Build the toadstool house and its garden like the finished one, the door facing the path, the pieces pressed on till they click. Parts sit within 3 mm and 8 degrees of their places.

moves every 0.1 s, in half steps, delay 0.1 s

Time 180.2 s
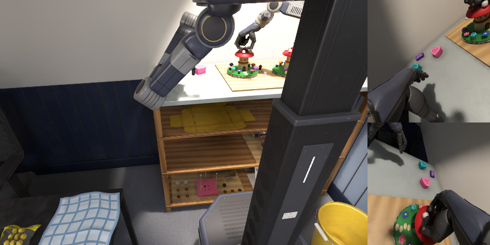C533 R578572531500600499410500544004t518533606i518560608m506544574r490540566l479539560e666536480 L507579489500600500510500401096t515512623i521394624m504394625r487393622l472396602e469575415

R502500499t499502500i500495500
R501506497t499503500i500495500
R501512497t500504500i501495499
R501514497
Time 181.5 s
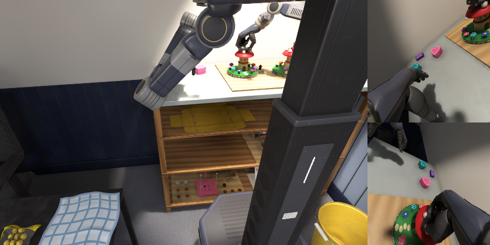C533 R578573531500600501410499544000t517539606i519552607m506544574r490540566l479539560e666537480 L507579488500600500510500401096t515512623i521394624m504394625r487393622l472396602e469575415

R502484503503504501500t500485502i497520500
R508480519501510502500t500491501i499510499
R515482541500520500500t500499499i500501500e492478510
R517492563499528498500i501496500e484476515
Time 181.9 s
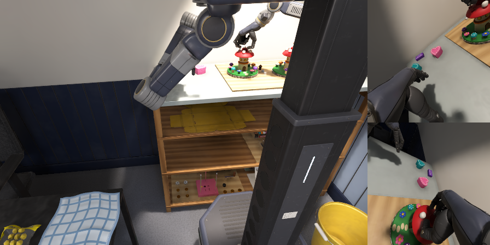C533 R578571533500600502412499548017t518525608i517570607m506544574r490540566l479539560e666536480 L507579489500600500510500401096t515512623i521394624m504394625r487393622l472396602e469575415

R521504577500534500500e479486516
R522516581500536500500i500498500
R523528583500536500500
R524540580500536500500
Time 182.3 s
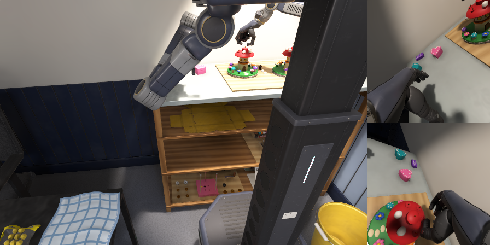C533 R583571550500600501427500568013t518527607i518567608m506544574r490540566l479539560e662532484 L507579489500600500510500401096t515512623i521394624m504394625r487393622l472396602e469575415

R524548580500536500500
R521556580500534500500e453512516
R520564575502534499500e449510517
R519570562502528499500e449518514
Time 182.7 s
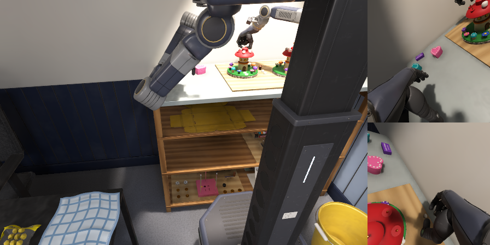C533 R588582568500600499447501585013t518527607i518566608m506544574r490540566l479539560e653535488 L507579489500600500510500401096t515512623i521394624m504394625r487393622l472396602e469575415

R513570546502520499500e452526507
R506556524503512501500e466524506
R503538508503506501500
R502520499
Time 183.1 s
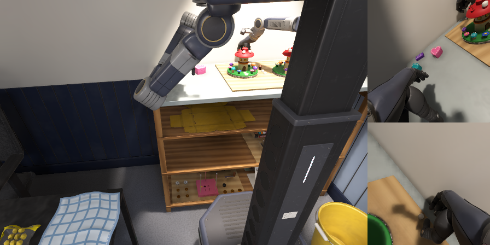C533 R591596579500600499462501593013t518527607i518566608m506544574r490540566l479539560e644539490 L507579489500600500510500401096t515512623i521394624m504394625r487393622l472396602e469575415

hold
R501498497
hold
R501500497
R501506497
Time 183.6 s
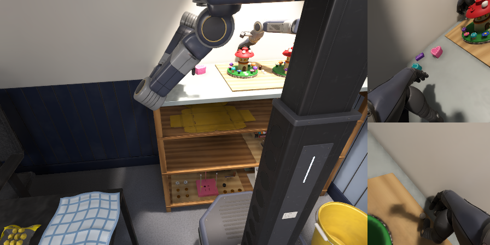C533 R591599579501600500463500593013t518527607i518566608m506544574r490540566l479539560e643540490 L507579489500600500510500401096t515512623i521394624m504394625r487393622l472396602e469575415

R501514497
R501522497498498501500
R501528497
R499524496
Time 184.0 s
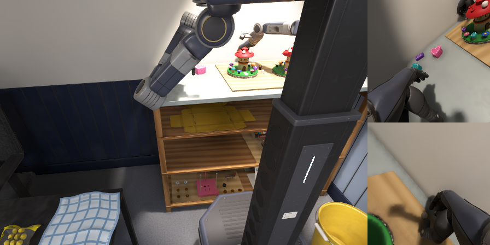C533 R591602579500600499462501593013t518527607i518566608m506544574r490540566l479539560e642542489 L507579489500600500510500401096t515512623i521394624m504394625r487393622l472396602e469575415

R501514497
R501506497
hold
hold
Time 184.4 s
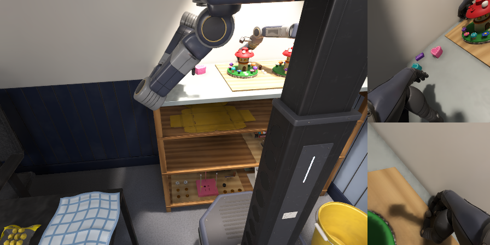C533 R591606579500600499462501593013t518527607i518566608m506544574r490540566l479539560e641544489 L507579489500600500510500401096t515512623i521394624m504394625r487393622l472396602e469575415

Rt500503500i500496500
Rt500504500i501495500
hold
Rt500503500i501495500
Ri500495500
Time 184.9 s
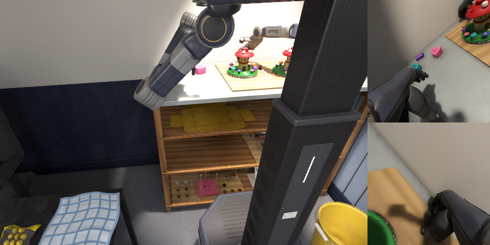C533 R591606579500600499462501593008t518530607i518562608m506544574r490540566l479539560e641544489 L507579489500600500510500401096t515512623i521394624m504394625r487393622l472396602e469575415

Rt500502500i500495500
Rt500499499i500499499
Rt500502498i500498498m500500498r500501498l500500498
R501498497m500500497r500500497l501500497
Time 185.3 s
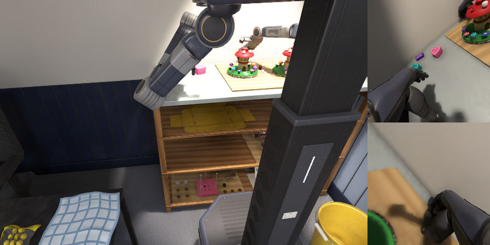C533 R591606579500600499462501593005t518531607i518559608m506544574r490540566l479539560e641544489 L507579489500600500510500401096t515512623i521394624m504394625r487393622l472396602e469575415

R501488497t500504498i500496498m500500497
R499472496m500500497r500500497l501501497
R492448491501502502500i501496499m500500497r500500497
R485430484501504502500m500500497l500500498e516464506
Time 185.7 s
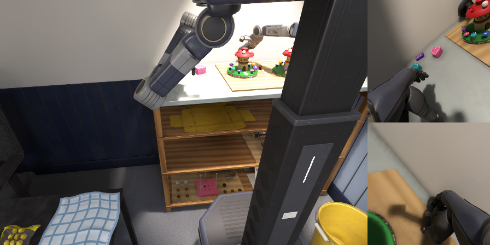C533 R591603579500600499462501593004t518533606i518559607m506544571r491540563l479539556e642543489 L507579489500600500510500401096t515512623i521394624m504394625r487393622l472396602e469575415

R473424473500506500500t500502499i501495498m500500497r499500497l500500498
R457426459499510498500
R450432449500512500500m500500497l500501498
R450438442500514500500r500501498
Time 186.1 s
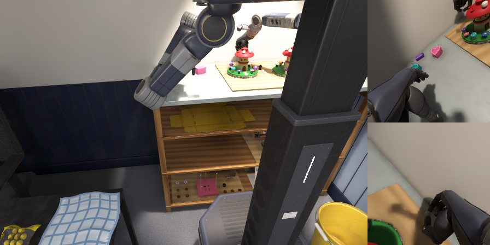C533 R584587574500600500467500594003t518533606i518559608m506544568r490540560l479540554e646534490 L507579489500600500510500401096t515512623i521394624m504394625r487393622l472396602e469575415

R456442433500516500500e501466504
R464444426500516500500e502464503
R478454419498516501500e512466500
R488464412497516499500m500501499r500502499l500501499e511476498
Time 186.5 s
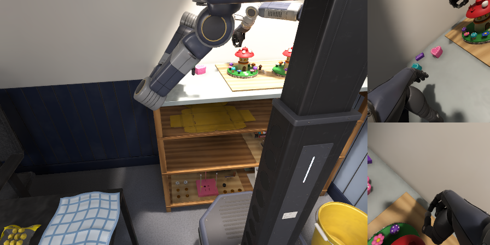C533 R574574560500600501478499598003t518533606i518559608m506544565r490541558l479541553e647527491 L507579489500600500510500401096t515512623i521394624m504394625r487393622l472396602e469575415

R498478413497516499500e514488496 Le499498503
R505490420498514501500e514492496
R508502442498510501500
R506504465500506500500
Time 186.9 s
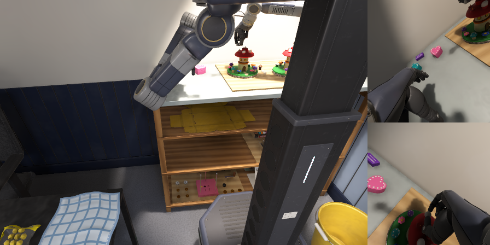C533 R573569541500600500490500599004t518533606i518559608m506545565r490542557l478541552e651523490 L507579489500600500510500401096t515512623i521394624m504394625r487393622l472396602e469575415

R503504483
hold
R501500497497500499500
hold
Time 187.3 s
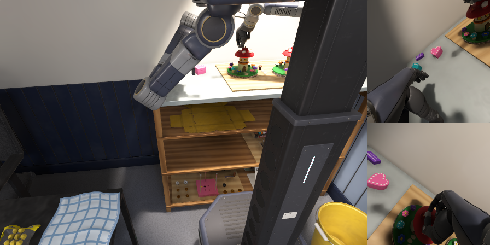C533 R573570537500600501493499600004t518533606i518559608m506545565r490543557l478541552e652523489 L507579489500600500510500401096t515512623i521394624m504394625r487393622l472396602e469575415

hold
R502502499504500499500
R500508500509500499500
R499512498509500496500
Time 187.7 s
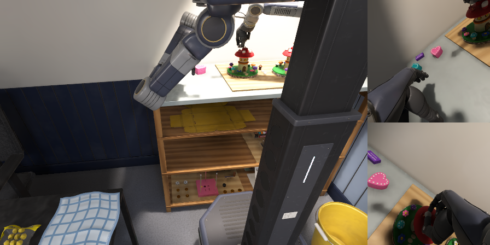C533 R573570537500600501493499600004t518533606i518559608m506545565r490543557l478541552e652523489 L507579489500600500510500401096t515512623i521394624m504394625r487393622l472396602e469575415

R501514497508500497500
R501516497504500499500
R501516497t500501499i501496498
Rt500501500i500499500
